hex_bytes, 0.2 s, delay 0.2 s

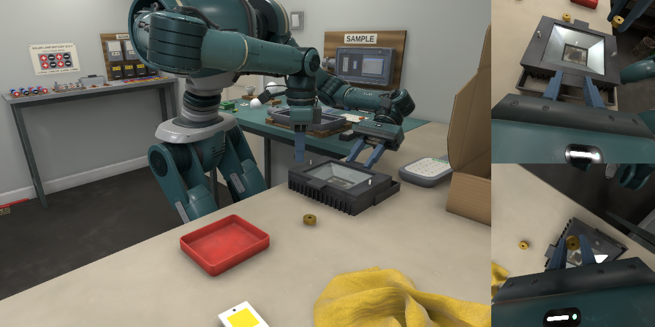R 117 284 755, 0 100 -1, 12 1 99, 24. L 271 324 790, -62 58 -53, -65 0 76, 39. Base. Camera 375, -1 37 93, 100 3 0

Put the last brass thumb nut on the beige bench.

81E65D820804807D3DFFF800800800800800800FFF800800800
